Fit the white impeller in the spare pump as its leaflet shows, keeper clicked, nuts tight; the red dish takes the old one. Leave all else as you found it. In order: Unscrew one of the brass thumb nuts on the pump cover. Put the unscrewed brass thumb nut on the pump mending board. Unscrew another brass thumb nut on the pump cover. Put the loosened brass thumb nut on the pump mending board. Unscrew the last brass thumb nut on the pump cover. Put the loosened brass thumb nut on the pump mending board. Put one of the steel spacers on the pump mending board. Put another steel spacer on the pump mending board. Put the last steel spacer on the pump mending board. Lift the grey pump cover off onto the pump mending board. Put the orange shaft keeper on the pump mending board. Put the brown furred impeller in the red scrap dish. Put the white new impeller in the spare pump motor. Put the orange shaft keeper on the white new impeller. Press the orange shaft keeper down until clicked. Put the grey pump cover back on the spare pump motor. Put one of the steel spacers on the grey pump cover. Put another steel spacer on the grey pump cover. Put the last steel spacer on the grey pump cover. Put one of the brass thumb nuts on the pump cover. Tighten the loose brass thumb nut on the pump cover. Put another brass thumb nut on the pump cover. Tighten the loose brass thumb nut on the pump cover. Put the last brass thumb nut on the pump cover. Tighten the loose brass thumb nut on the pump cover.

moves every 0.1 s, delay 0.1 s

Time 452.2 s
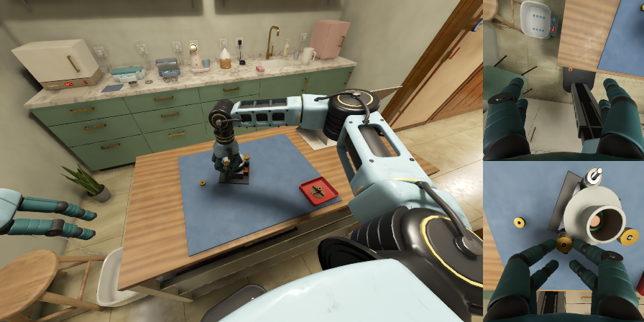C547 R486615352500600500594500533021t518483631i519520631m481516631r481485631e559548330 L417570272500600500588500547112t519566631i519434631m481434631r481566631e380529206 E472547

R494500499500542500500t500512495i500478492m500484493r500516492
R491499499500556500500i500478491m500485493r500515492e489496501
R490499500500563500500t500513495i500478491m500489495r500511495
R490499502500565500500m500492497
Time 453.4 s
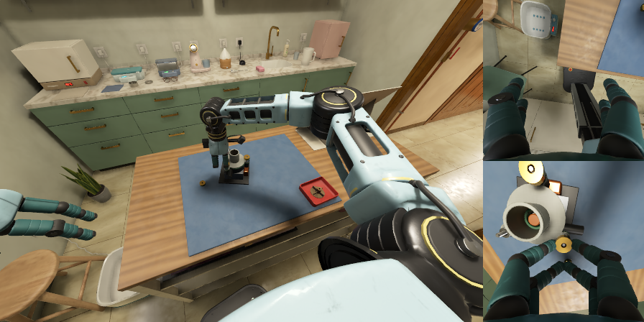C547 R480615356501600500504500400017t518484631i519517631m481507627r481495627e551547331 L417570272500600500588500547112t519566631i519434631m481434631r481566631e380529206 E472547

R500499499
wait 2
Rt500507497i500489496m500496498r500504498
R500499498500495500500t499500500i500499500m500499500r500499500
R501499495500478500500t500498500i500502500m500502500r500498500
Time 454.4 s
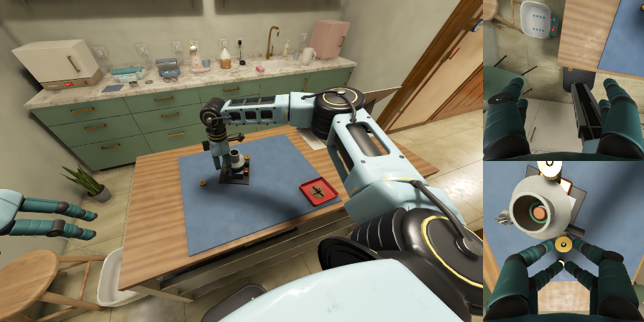C547 R481615354501600500548500412027t518479630i519522631m481512628r481489628e553547331 L417571272500600500588500547112t519566631i519434631m481434631r481566631e380529206 E472547

R510500493500435500500r500492502
R511499494500434500500i500499500m500505501r500494501e511500499
R511499496500434500500e510500499
R511499498500434500500r500498501e509499499
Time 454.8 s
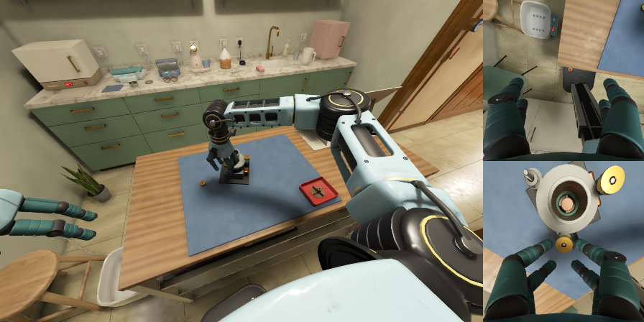C547 R483615352501600500595499469030t518477631i519523631m481521631r481479630e556548330 L417570272500600500588500547112t519566631i519434631m481434631r481566631e380529206 E472547

R510499499500438500500e508500499
R508500500500455500500
R505500500
hold
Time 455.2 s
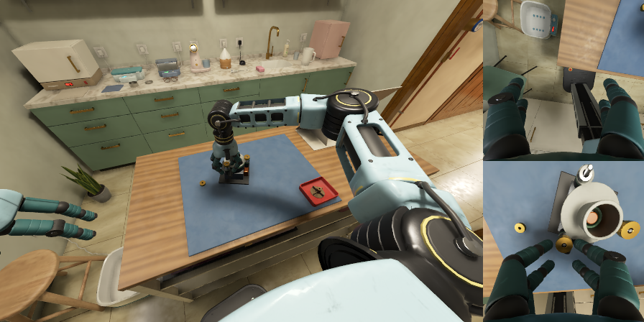C547 R486615352500600500594500533029t518477631i519523631m481522631r481478631e559547330 L417570272500600500588500547112t519566631i519434631m481434631r481566631e380529206 E472547

hold
hold
hold
Rt500504500i500495500m500496500r500505500
R500499499500501501500
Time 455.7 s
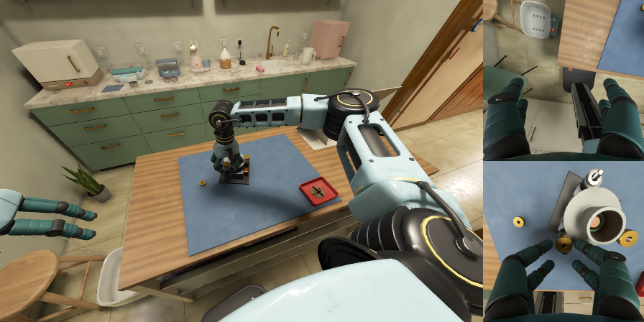C547 R487615352500600500593500536028t518478631i519522631m481521631r481478631e559547330 L417570272500600500588500547112t519566631i519434631m481434631r481566631e380529206 E472547

R500499499500502501500t500504500i500495500r500505500
R500499499500502500500t500504501i500499500m500496501r500505500
R500500499500502500500t500504501m500496501
R500500499500506500500t500502499i500494498m500497499r500504498
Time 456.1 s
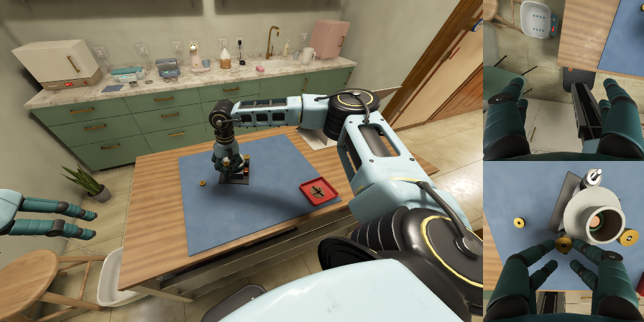C547 R486615352500600500594500534023t518482632i519520632m481517631r481484631e559548330 L417570272500600500588500547112t519566631i519434631m481434631r481566631e380529206 E472547

R497500498500523500500t500506497i500486495m500491496r500510496
R494500498500542500500t500510495i500478492m500485493r500516493
R491499499500556500500t500512495i500479492m500485493r500515493
R490499500500562500500t501513495i500479492m500488495r500512495
